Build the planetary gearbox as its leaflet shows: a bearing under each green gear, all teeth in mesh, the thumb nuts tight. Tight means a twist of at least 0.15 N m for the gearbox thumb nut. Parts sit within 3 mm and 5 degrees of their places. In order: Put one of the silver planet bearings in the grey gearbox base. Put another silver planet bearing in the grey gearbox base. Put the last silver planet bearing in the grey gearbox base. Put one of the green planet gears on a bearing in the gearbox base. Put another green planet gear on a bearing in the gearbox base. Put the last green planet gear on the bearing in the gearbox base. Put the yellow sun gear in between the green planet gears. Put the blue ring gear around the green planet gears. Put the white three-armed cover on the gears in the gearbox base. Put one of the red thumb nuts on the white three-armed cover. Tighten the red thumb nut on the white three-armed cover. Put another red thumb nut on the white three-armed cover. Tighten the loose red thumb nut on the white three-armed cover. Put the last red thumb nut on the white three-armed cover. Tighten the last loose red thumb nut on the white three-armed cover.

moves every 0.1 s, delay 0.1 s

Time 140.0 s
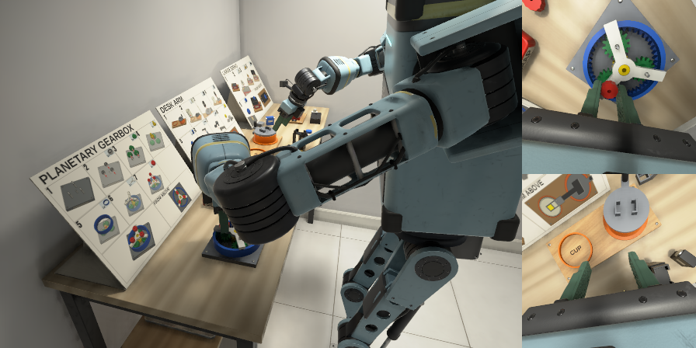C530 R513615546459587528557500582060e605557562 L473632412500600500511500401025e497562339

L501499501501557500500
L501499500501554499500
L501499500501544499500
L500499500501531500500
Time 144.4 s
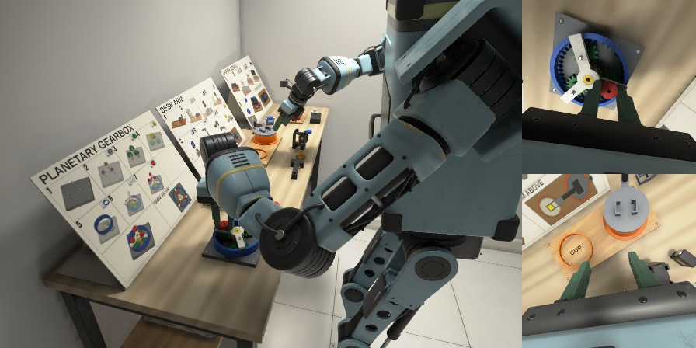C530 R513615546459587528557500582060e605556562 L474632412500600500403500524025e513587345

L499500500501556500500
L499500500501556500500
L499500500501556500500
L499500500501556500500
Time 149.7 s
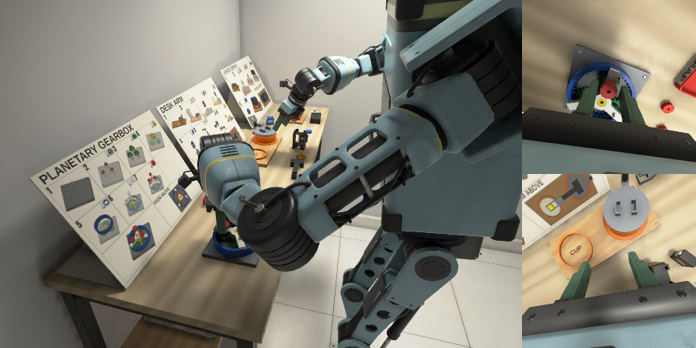C530 R513615546459587528557500582060e605557562 L473632412500600501502499600034e505576340

L500500500499444500500
L500500500499444500500
L500500500499444500500
L500500500499444500500
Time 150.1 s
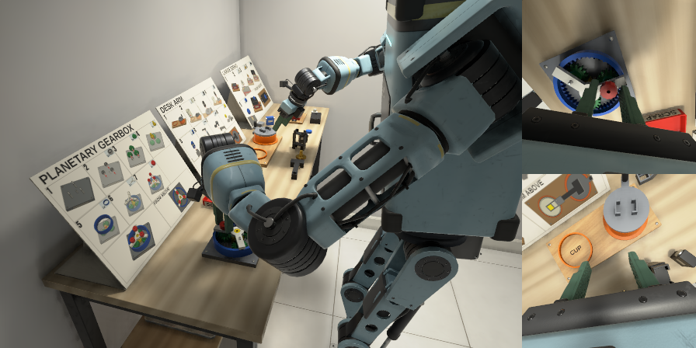C530 R513615546459587528557500582060e605556562 L473632412500600501427499569034e508581342

L501500500499444500500
L500500500499451500500e512515510
L500500501499463500500
L500501500500481500478
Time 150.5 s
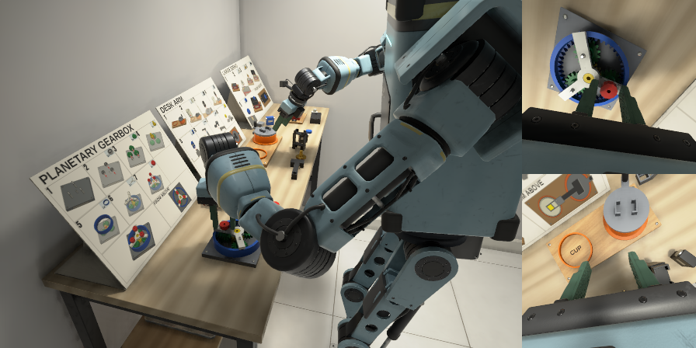C530 R513615546459587528557500582060e605556562 L473631412500600501400500500034e513588345

L500501500500503500500
L500500500500525500500
L500500500500543500500
L500500500501553500500
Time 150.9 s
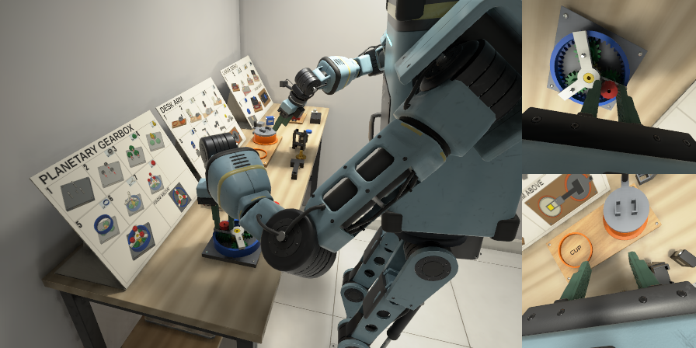C530 R513615546459587528557500582060e605556562 L474632412500600500401500514025e513588346

L500500500501556500500
L499500500501556500500
L499500500501556500500
L499500500501556500500
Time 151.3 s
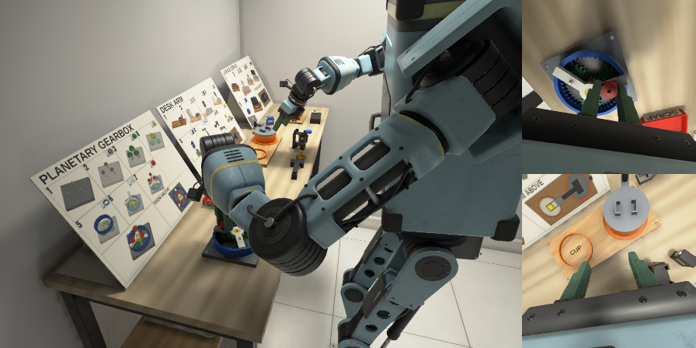C530 R514615546459587528557500582060e605557562 L474632412501600500443500582025e509582342

L499499500501556501500
L499499500502556501500
L499499500502556500500
L499499500501556500500
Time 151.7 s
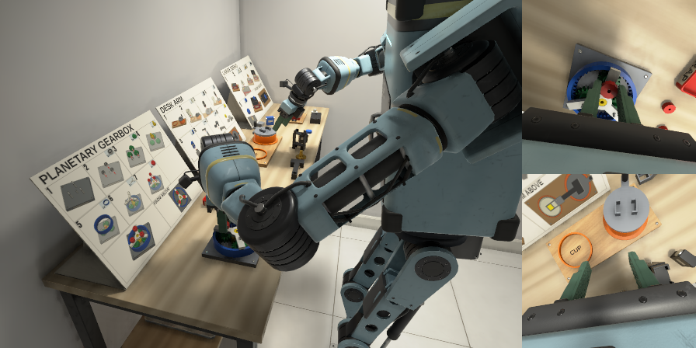C530 R513615546459587528557500582060e605557562 L474632412500600500523500597025e505576340

L499499500501556500500
L499499501501556500500
L499499501502556500500
L499499501502556500500
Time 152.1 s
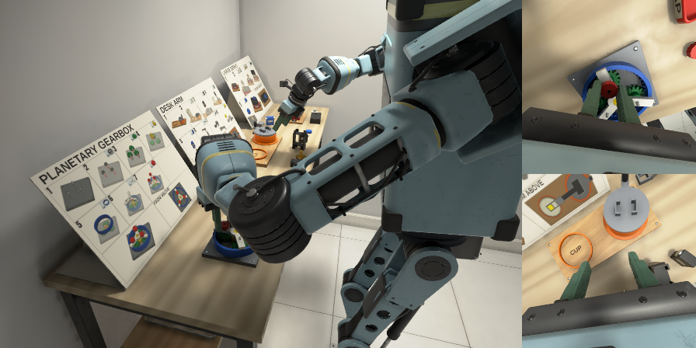C530 R513615546459587528557500582060e605556562 L474632412500600500587500549025e502571339

L499499501501556500500
L499499501501556500500
L499499501501557500500
L499499501501556500500
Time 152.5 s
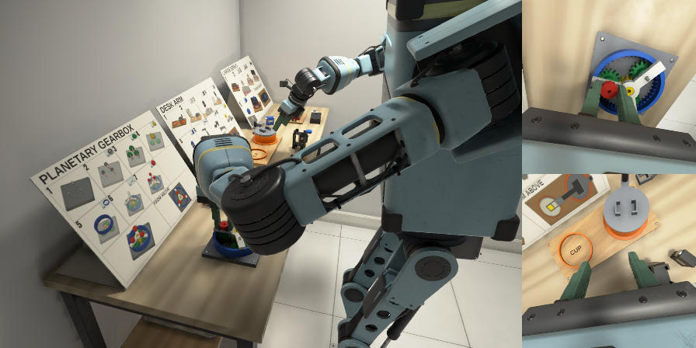C530 R513615546459587528557500582060e605556562 L474632412500600500595500468025e499566339

L500499501501556500500
L500499501501556500500
L500499501502556500500
L500499501502556500500
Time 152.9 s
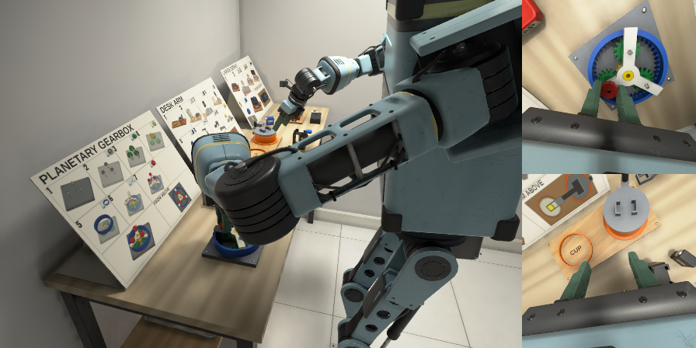C530 R513615546459587528557500582060e605556562 L474632412500600500541500409025e497562339

L500499501501556500500
L500499500501556500500
L500499500501557500500
L500499500501550500500
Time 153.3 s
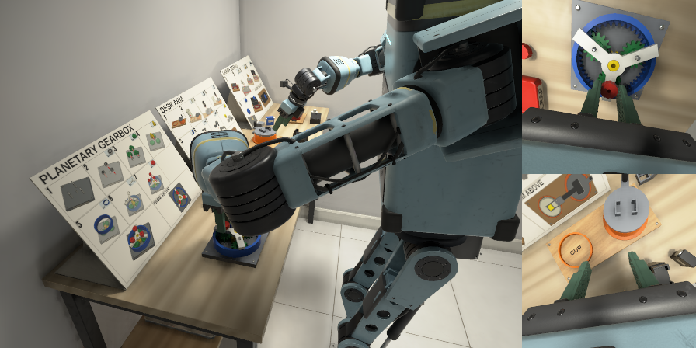C530 R513615546459587528557500582060e605556562 L474632412500600500460500408025e496559339

L500499500501538500500
L500499500501523500500
L500499500500510500500
hold
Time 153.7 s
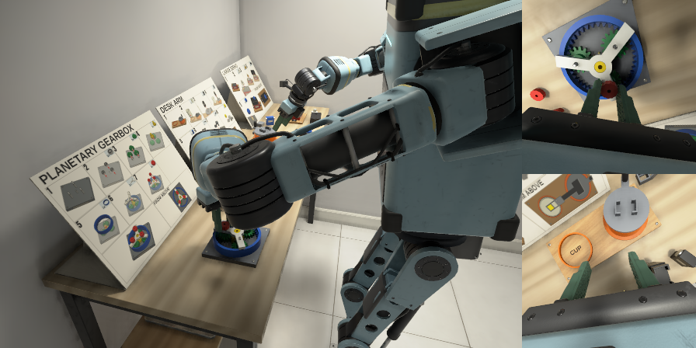C530 R513615546459587528557500582060e605557562 L474632412500600501422500438025e495556340

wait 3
L500498500
hold
hold
L500498500500491500515
L500498500500480500509
L500498500500465500500
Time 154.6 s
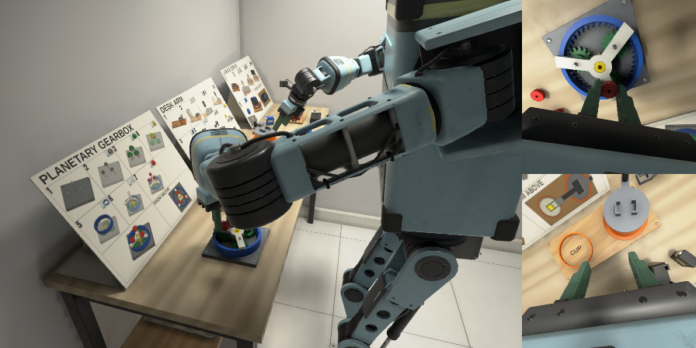C530 R513615546459587528557500582060e605556562 L474632412500600500424500434025e495556340

L501501499499452499500
L500500499499445499500
L500500500499444500500
L500500500499444500500
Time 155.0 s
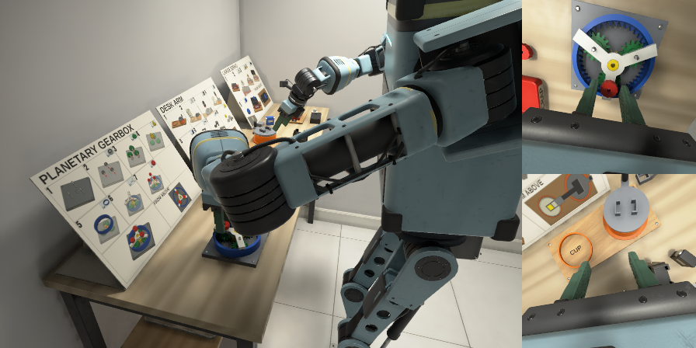C530 R513615546459587528557500582060e605557562 L473631412501600500479501402034e496559339

L501501500499444500500
L500501500499444500500
L500500500499444500500
L499499500499444500500
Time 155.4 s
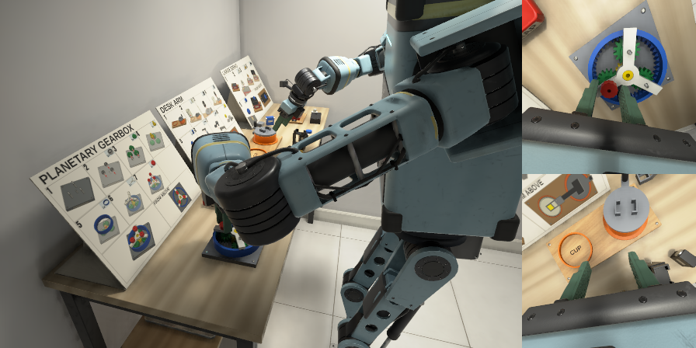C530 R513615546459587528557500582060e605557562 L474631412501600500558500419034e498563339

L500500500499444500500
L500501500499444501500
L501501500499444500500
L500500500499444500500
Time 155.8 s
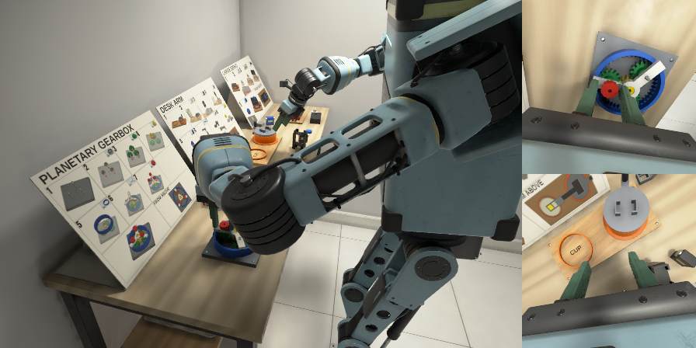C530 R513615546459587528557500582060e605557562 L473631412500600500599500488034e500567339

L500499500499444500500
L500500500499444500500
L500500500499443501500
L500500500499444500500
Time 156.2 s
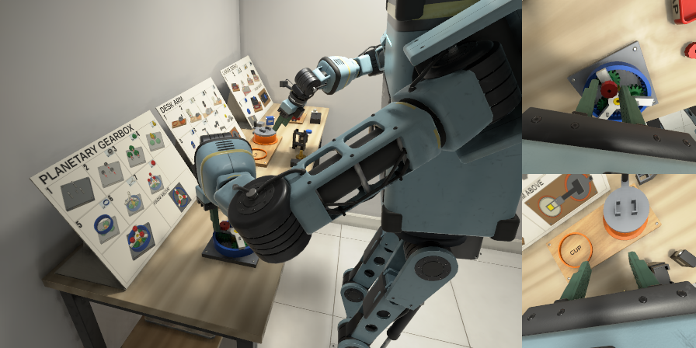C530 R513615546459587528557500582060e605556562 L473631412501600500575499566034e502571339

L500500500499444500500
L500500500499444500500
L500500500499444500500
L500500500499444500500
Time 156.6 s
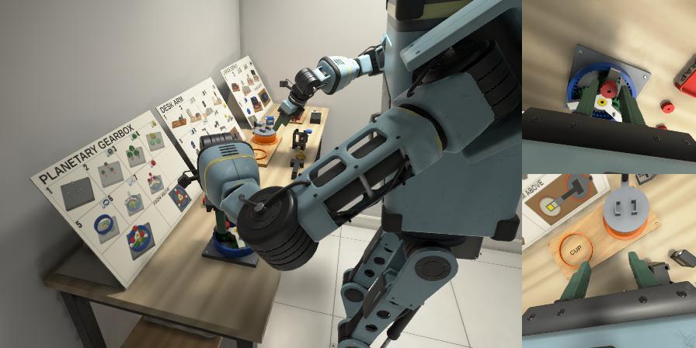C530 R513615546459587528557500582060e605556562 L473631412501600501502499600034e505576340

L500501500499444500500
L500501501499445500500
L500500500499444500500
L500500500499444500500
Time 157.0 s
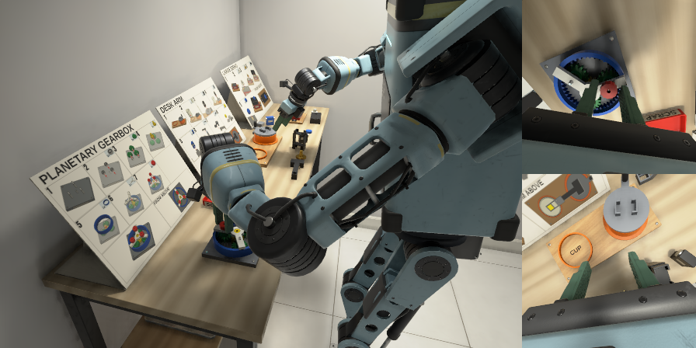C530 R513615546459587528557500582060e605556562 L473631412500600501427500569034e509582342

L500500500499446500500
L500500500499457500500
L500500500499471500478
L500500500500492500500
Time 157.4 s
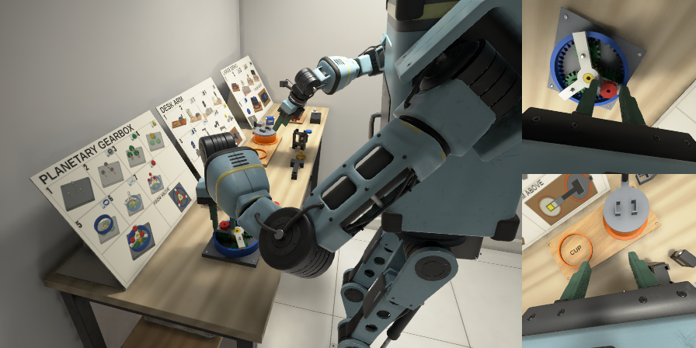C530 R513615546459587528557500582060e605557562 L473631412500600501400500500034e513587345

L500500501500513500500
L500500501500533500500
L500500501501547500500
L500500500501553500500
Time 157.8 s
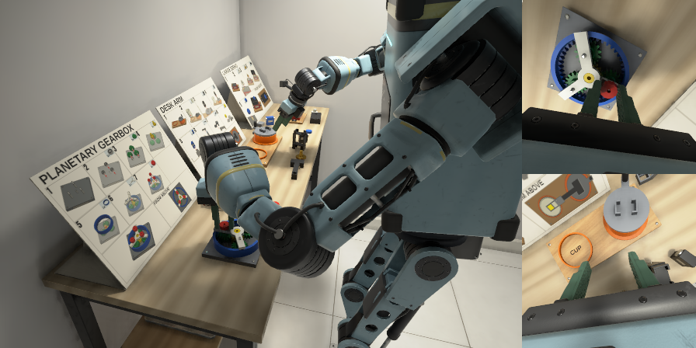C530 R513615546459587528557500582060e605556562 L474631412500600500401500513025e512586345

L500500500501553500500
L500500500501553500500
L500500500501553500500
L500500500502553500500
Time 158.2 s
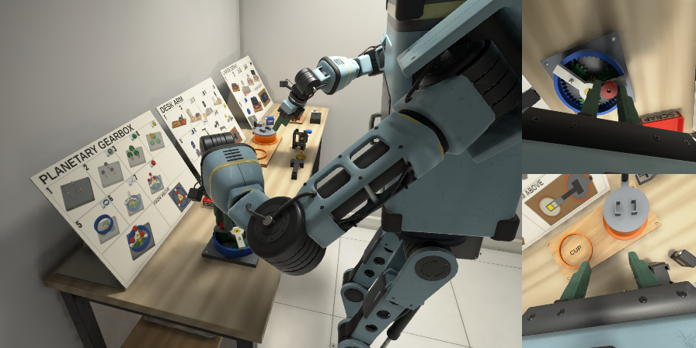C530 R513615546459587528557500582060e605557562 L473631412500600500439500580025e508580342

L500500500502553500500
L500500500501553500500
L500499500501554500500
L500499500501554500500
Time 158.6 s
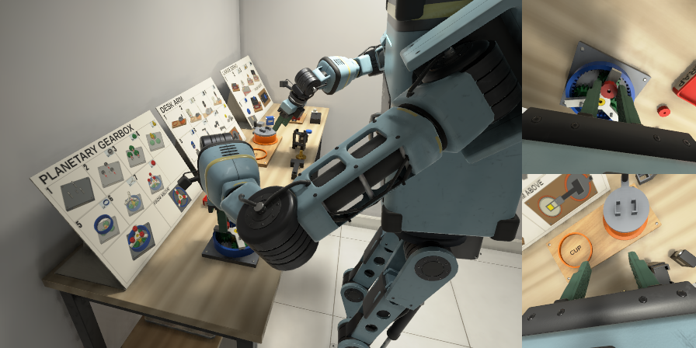C530 R513615546459587528557500582060e605557562 L474631412500600500514500599025e504575340

L500499500501553500500
L500499500501553500500
L500499500502553500500
L500499500502553500500
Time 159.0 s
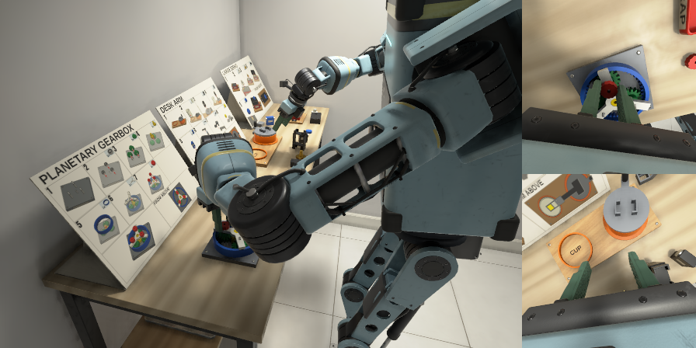C530 R513615546459587528557500582060e605557562 L474632412500600500581500559025e501570339

L499499500501553500500
L499499500500553500500
L499499500501554500500
L499499500501554500500
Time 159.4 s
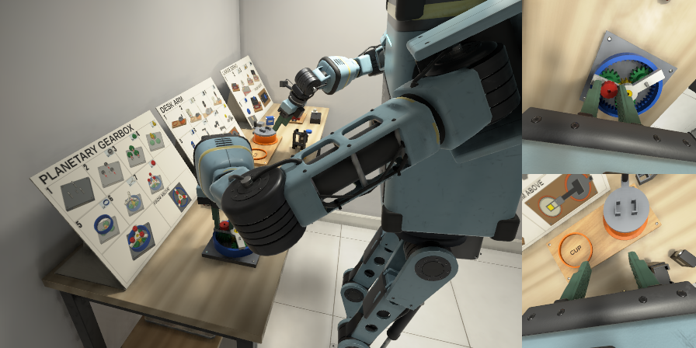C530 R513615546459587528557500582060e605557562 L474632412500600500599500485025e499566339

L499499500501551500500
L499499500500542500500
L499499500500530500500
L499499500500516500500
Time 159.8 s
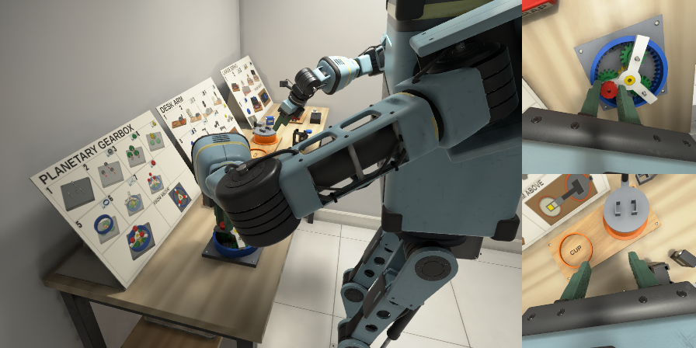C530 R513615546459587528557500582060e605556562 L474632412501600500564500423025e497562339

hold
hold
L499499500500508501500
L499499500501517501500
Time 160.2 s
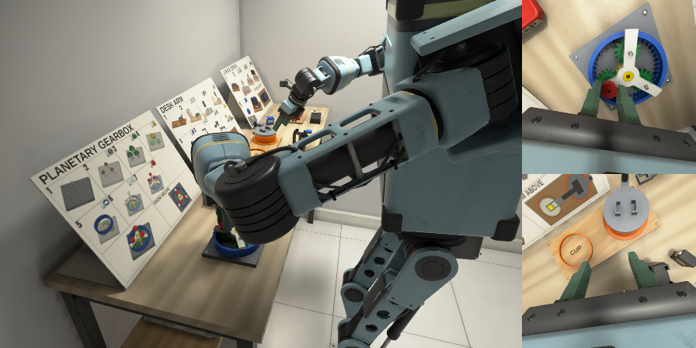C530 R513615546459587528557500582060e605556562 L474632412501600500552500414025e497562339

L499499500501520500500
L499499500500520500500
L499499500500520500500
L499499500500521500500
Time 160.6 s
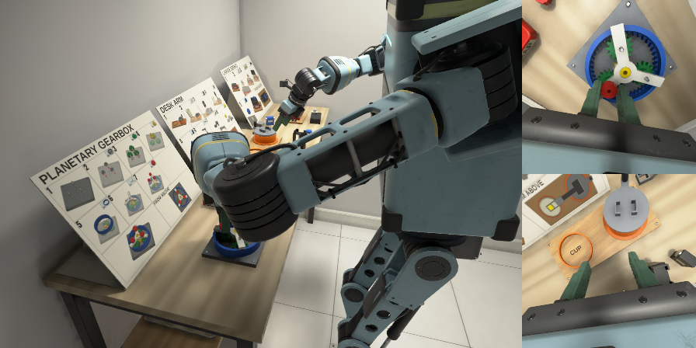C530 R513615546459587528557500582060e605556562 L474632412501600500527500404025e497561339

L499499500501521501500
L499499500501521501500
L500499500500520500500
L500499500500520500500
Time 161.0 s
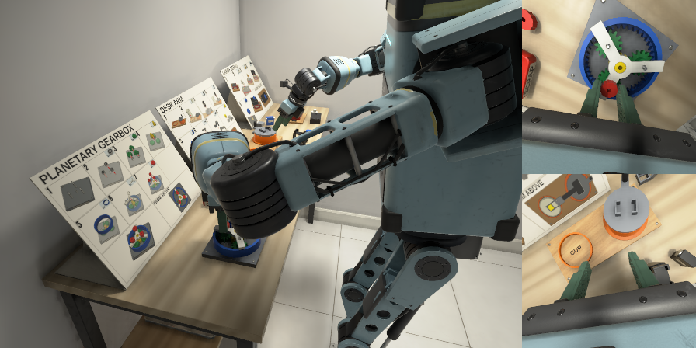C530 R513615546459587528557500582060e605556562 L473632412500600501497501400025e496559339

L501499500500520500500
L501499500500519500500
L500499500500513500500
hold
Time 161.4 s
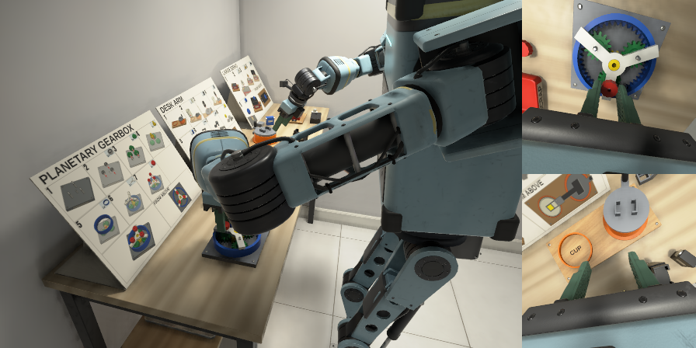C530 R513615546459587528557500582060e605557562 L473632412500600500469500405025e495558339

hold
L500499500500500500514
L500499500500500500509
hold
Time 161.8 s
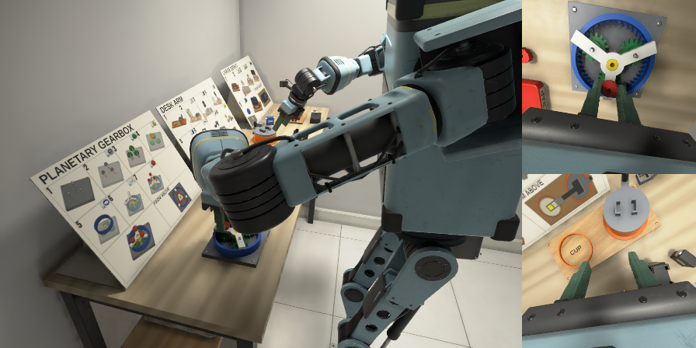C530 R513615546459587528557500582060e605557562 L473631412500600500465500406028e495558339

hold
L501501500500499499500
L501501500500492500500
L500500500500481500500
